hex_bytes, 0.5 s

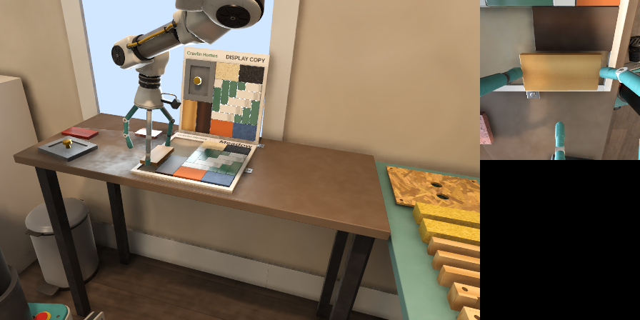R -259 437 868, -11 99 3, -71 -6 -70, 118, tips 0 -67 199, 60 36 200, -51 29 201. Base. Camera 477, 2 47 88, 100 -5 0

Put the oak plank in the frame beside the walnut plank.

81B7EB85A80080080069F800800800800800800800800800800800800
